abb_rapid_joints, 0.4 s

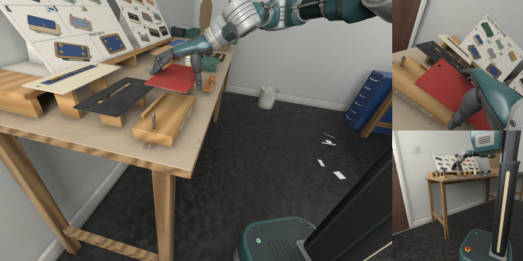R joints 17 79 -28 132 28 -71 74, 472 -310 885, 19 -6 -98, 93 -31 20, 96, tips 4 -14 121, 23 123 116, 4 114 119, -14 113 117, -28 115 94. Torso joints 631. Base. Camera 533 197 1075, -20 -80 -57, -98 19 8
MoveAbsJ [16.7,78.7,-28.3,132.2,28.3,-71.1,73.8], vmax, fine, tool0;
g_MoveTo 96.0;
Set_thumb [3.7,-14.4,120.7];
Set_index [23.0,123.1,115.6];
Set_middle [3.5,114.0,119.2];
Set_ring [-14.4,112.9,116.8];
Set_little [-28.3,115.0,94.3];
Set_torso [631.5];
Set_base [0.0,0.0,0.0];

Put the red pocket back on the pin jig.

MoveAbsJ [21.0,69.8,-30.5,135.7,25.0,-81.9,71.8], vmax, fine, tool0;
Set_thumb [2.5,-5.2,123.3];
Set_index [22.9,123.3,115.8];
Set_middle [3.9,108.8,120.1];
Set_ring [-13.8,108.0,118.7];
Set_little [-28.3,115.5,93.8];
Set_base [0.0,0.1,0.0];
